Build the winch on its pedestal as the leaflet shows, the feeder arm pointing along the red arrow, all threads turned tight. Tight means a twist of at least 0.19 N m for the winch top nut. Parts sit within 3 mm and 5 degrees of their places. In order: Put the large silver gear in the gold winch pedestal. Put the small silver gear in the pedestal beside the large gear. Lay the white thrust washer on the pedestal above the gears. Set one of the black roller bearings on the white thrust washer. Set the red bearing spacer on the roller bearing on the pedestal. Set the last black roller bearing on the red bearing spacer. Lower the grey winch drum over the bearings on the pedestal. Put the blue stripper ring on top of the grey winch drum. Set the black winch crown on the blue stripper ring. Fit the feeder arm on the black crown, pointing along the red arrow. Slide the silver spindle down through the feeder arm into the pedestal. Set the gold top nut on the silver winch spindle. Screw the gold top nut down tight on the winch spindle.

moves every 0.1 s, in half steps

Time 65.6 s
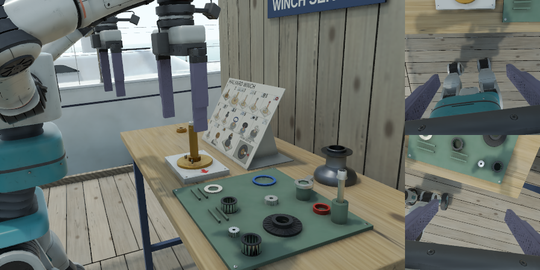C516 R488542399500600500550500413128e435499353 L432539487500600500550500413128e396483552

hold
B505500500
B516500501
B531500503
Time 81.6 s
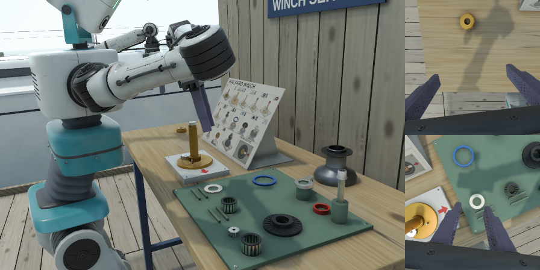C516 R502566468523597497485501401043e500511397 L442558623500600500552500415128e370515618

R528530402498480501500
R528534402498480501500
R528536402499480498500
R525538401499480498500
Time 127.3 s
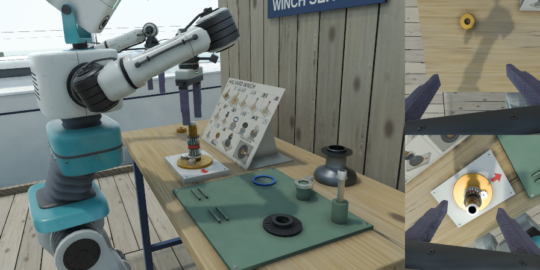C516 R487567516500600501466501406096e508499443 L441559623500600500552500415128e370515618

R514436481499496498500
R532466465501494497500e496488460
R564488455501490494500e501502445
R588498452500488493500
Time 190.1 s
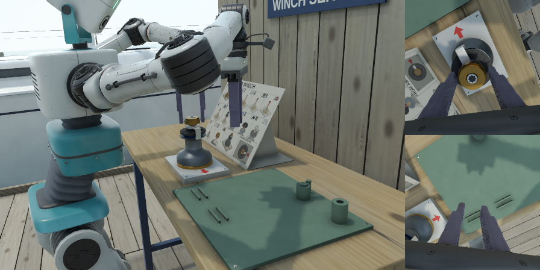C516 R519559456500600500474500403030e494514389 L486571516500600499400500492062e436493572

hold
hold
L500502500500502500481
hold
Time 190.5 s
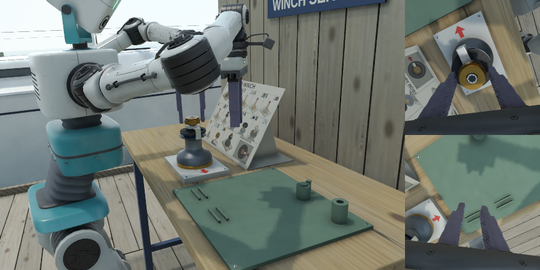C516 R519559456500600500474500403030e494514389 L486571516500600500400500490062e436493572

hold
hold
hold
hold
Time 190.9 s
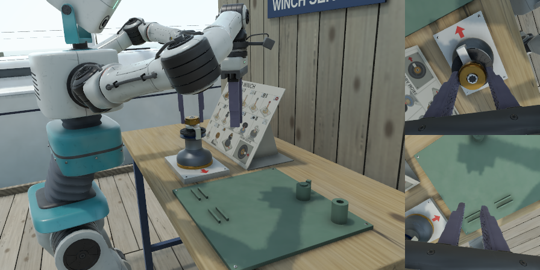C516 R519559456500600500474500403030e494514389 L486571516500600500400500490052e436493572

L500500500501508502500
L500500500500544500500
L498500501500582500500
L498500501500600500500
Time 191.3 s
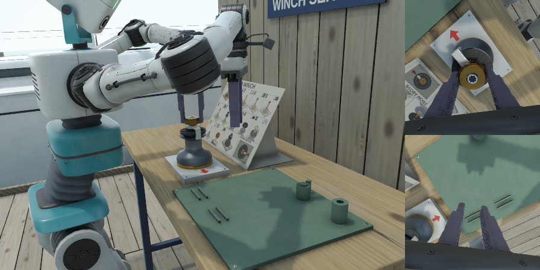C516 R519559456500600500474500403030e494514388 L486571516500600500402500522052e437495573

L498500501500604500500
L498500501500604500500
L498500501500604500500
L498500501500604500500
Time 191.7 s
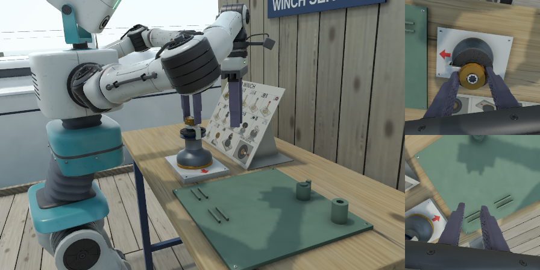C516 R519559456500600500474500403030e494514388 L486571516500600500446500584052e439501574

L498500501500604500500
L498500501500604500500
L498500501500604500500
L498500501500604500500
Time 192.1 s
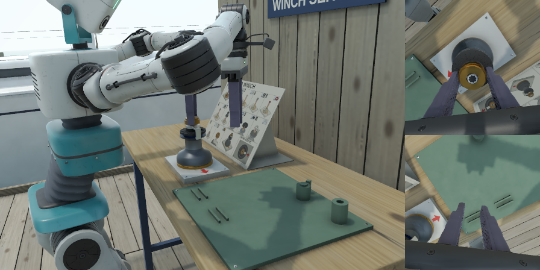C516 R519559456500600500474500403030e494514388 L486571516500600500521500598052e440505575

L498500501500606500500
L498500501500606500500
L498500501500604500500
L498500501499604498500
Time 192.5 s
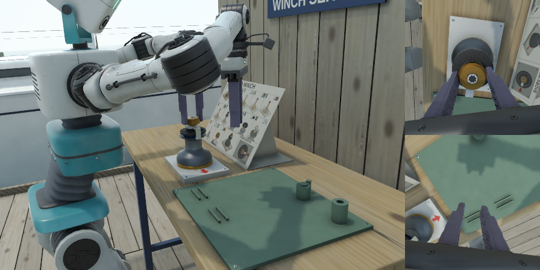C516 R519559456500600500474500403030e494514389 L486571516500600500584500554052e441509576

L498500501499604498500
L498498501500604500500
L498498501502604499500
L498498501502604499500
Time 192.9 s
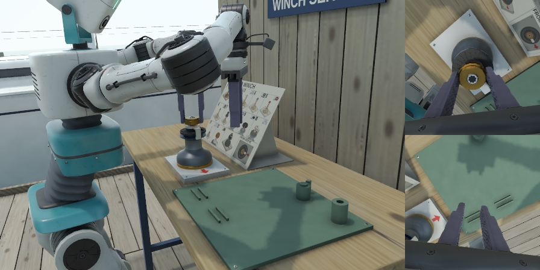C516 R519559456500600500474500403030e494514389 L486571516500600499598500478052e441512576

L498498501502604499500
L498498501500606500500
L498498501500606500500
L498498501500604500500
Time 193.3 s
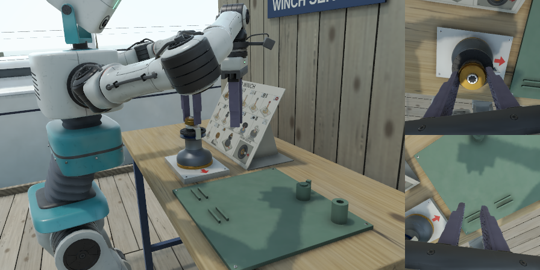C516 R519559456500600500474500403030e494514389 L486571516500600500553500415052e442515576

L498498501500604500500
L500498500499604498500
L500498500499604498500
L500498500500604500500
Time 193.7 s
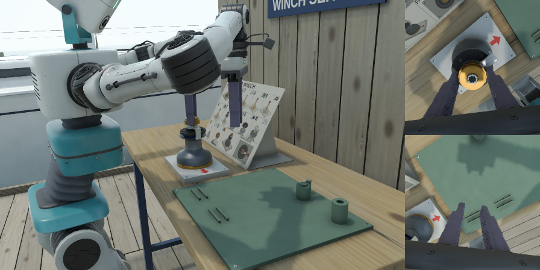C516 R519559456500600500474500403030e494514389 L486571516500600500478500402052e442517576

L500498500500598500500
L500498500500562500500
hold
hold
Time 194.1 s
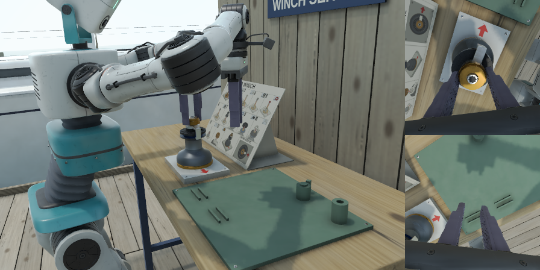C516 R519559456500600500474500403030e494514389 L486571516500600500437500423052e443518576

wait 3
L500496500
hold
hold
L500496500500500500510
hold
L500498500
hold
hold
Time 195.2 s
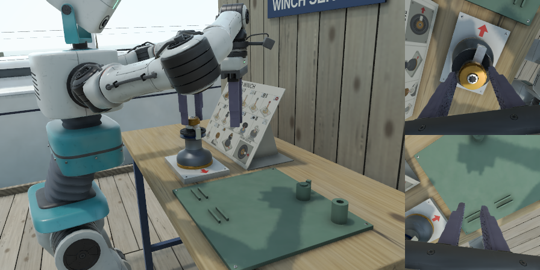C516 R519559456500600500474500403030e494514389 L486571516500600500437500423062e443518576

hold
L500500500500478500500
L500500500500436500500
L498500501500406500500e497486502
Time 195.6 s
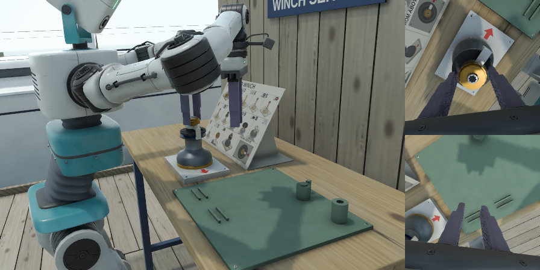C516 R519559456500600500474500403030e494514389 L486571516500600500464500407062e443517576

L500502500498396501500
L500500500498396501500
L500500500500396500500
L500500500500396500500
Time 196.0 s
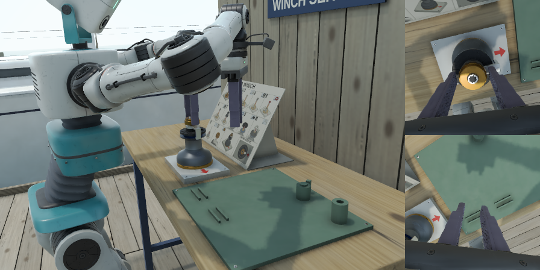C516 R519559456500600500474500403030e494514389 L486571516500600500540500408062e442514576

L499500498500396500500
L500500500500394500500
L500500500498396501500
L500500500498396501500
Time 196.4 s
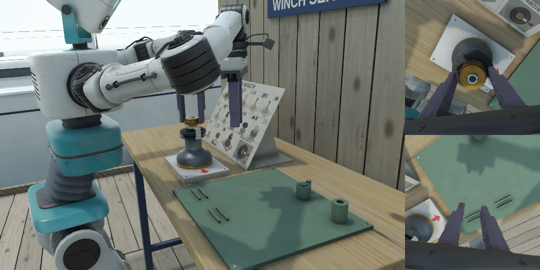C516 R519559456500600500474500403030e494514389 L486571516500600500593500464062e442512576

L500500500500396500500
L500500500500396500500
L500500500500396500500
L500500500500396500500
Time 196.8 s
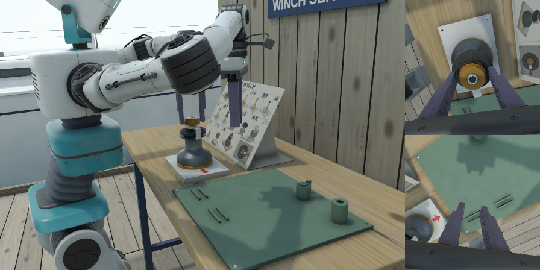C516 R519559456500600500474500403030e494514388 L486571516500600500592500540062e441510576

L500500500500396500500e494480499
L500500500500396500500
L500500500500396500500
L500498500500396500500
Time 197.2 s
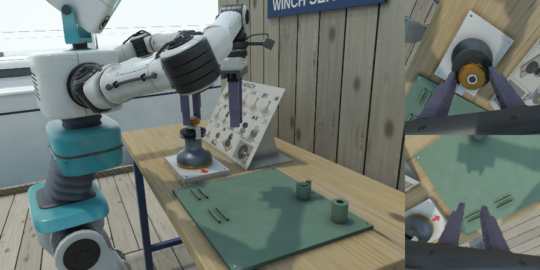C516 R519559456500600500474500403030e494514389 L486571516500600500536500593062e440506575

L500500500498396501500
L500500500500396500500
L500500500500396500500
L499500498500396500500
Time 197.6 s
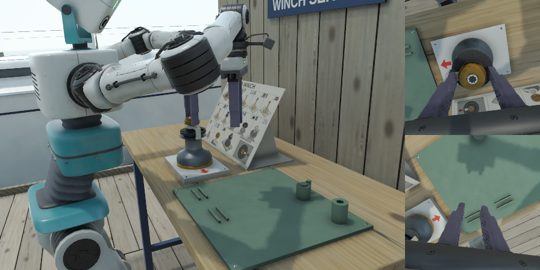C516 R519559456500600500474500403030e494514389 L486571516500600500460500592062e439502575

L500500500500394500500
L500500500500396500500
L500500500500396500500e492472491
L500500500500396500500
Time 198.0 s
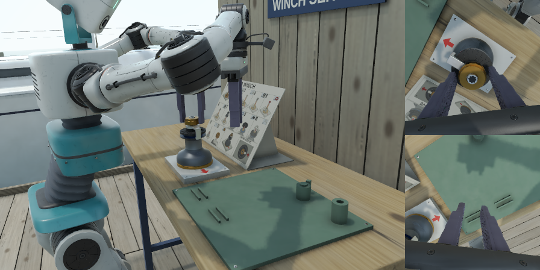C516 R519559456500600500474500403030e494514389 L486571516500600500407500536062e438498573

L500498500500396500500
L500500500498420501500
L500500500498460501500
hold
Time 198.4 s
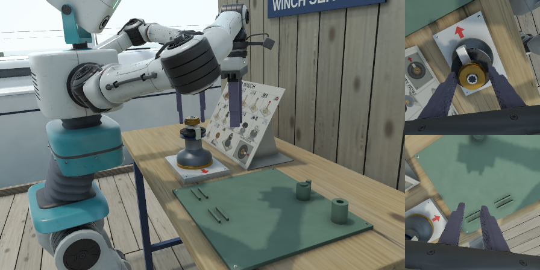C516 R519559456500600500474500403030e494514389 L486571516500600499401500490062e436494572

hold
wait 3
L500502500
hold
hold
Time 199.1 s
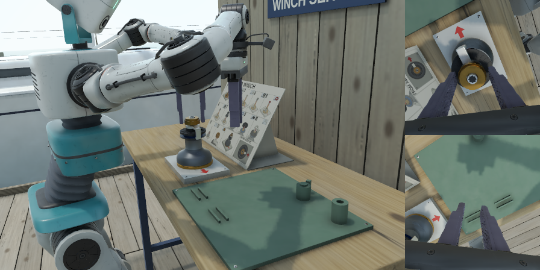C516 R519559456500600500474500403030e494514389 L486571516500600499400500490062e436494572

hold
L500500500500500500481
hold
L500502500
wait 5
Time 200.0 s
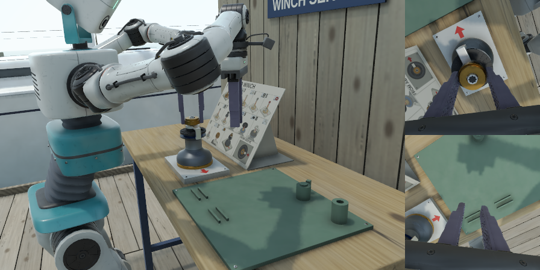C516 R519559456500600500474500403030e494514389 L486572516500600499400500490052e437494572

L500500500500524500500
L500500500502566499500
L500500500502594499500
L499500498500602500500
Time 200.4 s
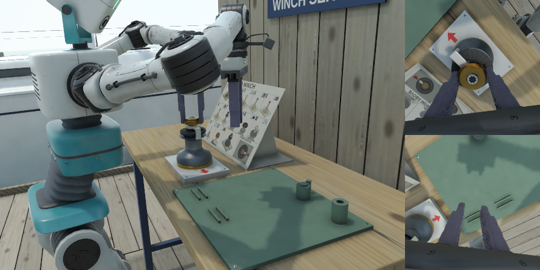C516 R519559456500600500474500403030e494514389 L486572516500600500405500531052e438497573

L499500498500604500500
L499500498500604500500
L497498499500604500500
L498498501500604500500
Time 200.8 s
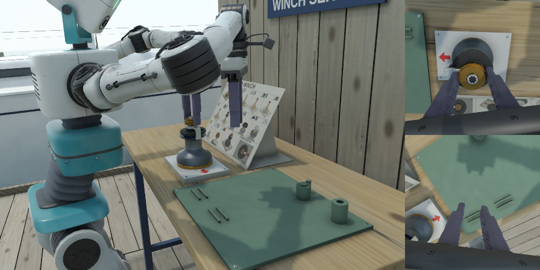C516 R519559456500600500474500403030e494514389 L486572516500600500455500589052e439502574

L498498501500606500500
L498498501500606500500
L498498501500604500500
L498498501500604500500
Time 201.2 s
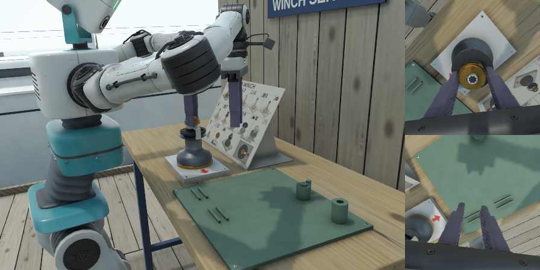C516 R519559456500600500474500403030e494514388 L487572516500600500531500595052e440506575

L498498501500604500500
L498498501500604500500
L498498501500604500500
L498498501500604500500
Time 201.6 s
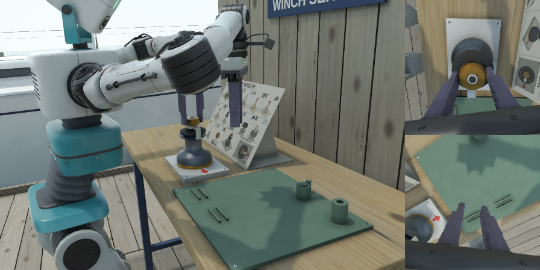C516 R519559456500600500474500403030e494514389 L486572516500600500589500545052e441510576

L498498501500604500500
L498498501500604500500
L498498501500606500500
L498498501500606500500
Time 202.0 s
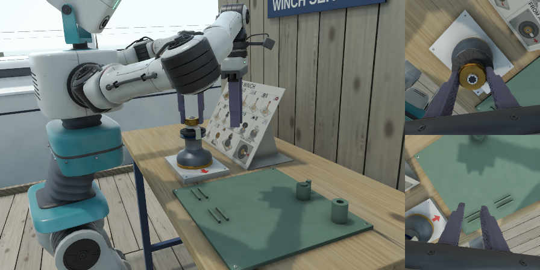C516 R519559456500600500474500403030e494514389 L486572516500600500595500469052e442513576

L498498501500604500500
L498498501500604500500
L500498500500604500500
L500498500500604500500
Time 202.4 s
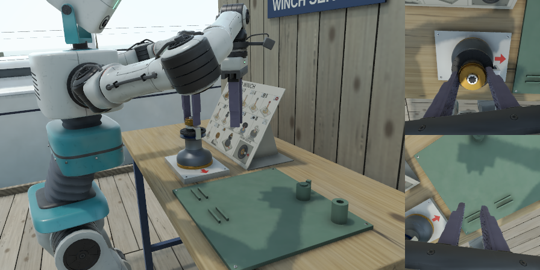C516 R519559456500600500474500403030e494514389 L486572516500600500545500411052e442515576

L500498500500604500500
L500498500500604500500
L500498500500604500500
L500498500500606500500
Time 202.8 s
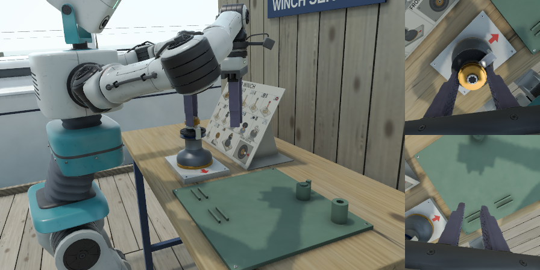C516 R519559456500600500474500403030e494514389 L486572516500600500469500405052e443517576

L500496500500582500500
L500496500500540500500
hold
hold
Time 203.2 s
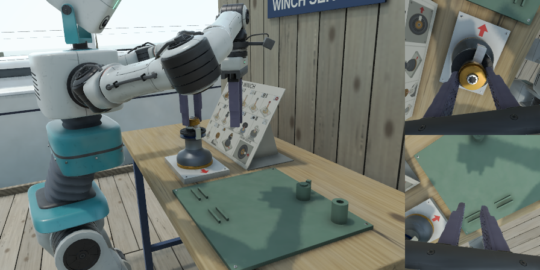C516 R519559456500600500474500403030e494514389 L486572516500600500436500423052e443518576

hold
hold
L500494500
hold
L500492500
hold
hold
L500494500500500500510
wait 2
R500500500
hold
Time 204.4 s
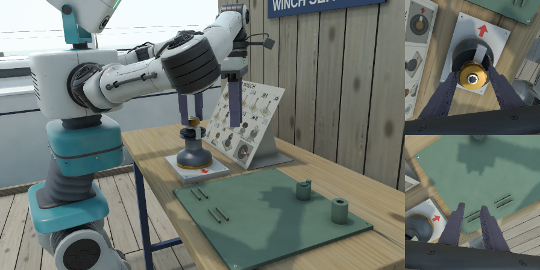C516 R519559456500600500474500403030e494514389 L486571516500600500436500423062e443517576

hold
L498502501500476500500
L498502501500434500500
L500502500500406500500
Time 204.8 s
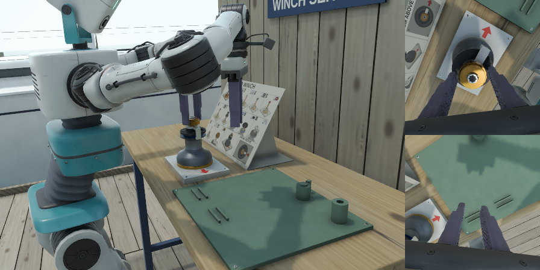C516 R519559456500600500474500403030e494514389 L486571516500600500455500411062e442517576

L500500500498398501500e497486502
L499500498498396501500
L500500500500394500500
L500500500500396500500
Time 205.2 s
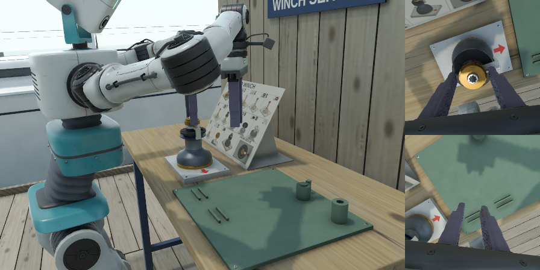C516 R519559457500600500474500403030e494514389 L486571516500600500531500405062e442514576

L500500500500396500500
L500500500498396501500
L500500500498396501500
L500500500500396500500
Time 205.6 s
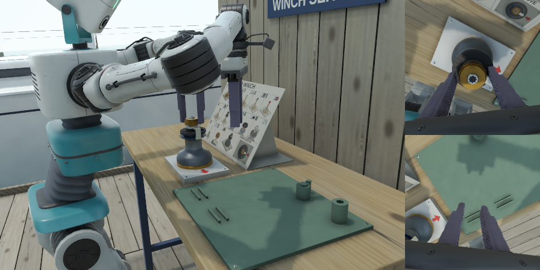C516 R519559456500600500474500403030e494514389 L486571516500600500589500455062e441512576

L500500500500396500500
L500500500500396500500
L500500500500396500500
L500500500500396500500
